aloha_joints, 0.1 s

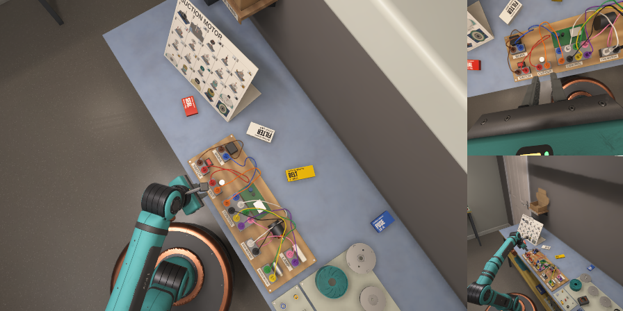R joints -18 -30 120 -17 71 -136, 429 51 219, 40 -17 -90, -40 -92 0, 22. Base. Camera 387 -119 1268, 19 14 -97, 56 -83 -1
[-0.306, -0.518, 2.094, -0.303, 1.233, -2.367, 0.20, 0.000, 0.000, 0.000]

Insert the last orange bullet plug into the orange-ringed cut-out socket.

done
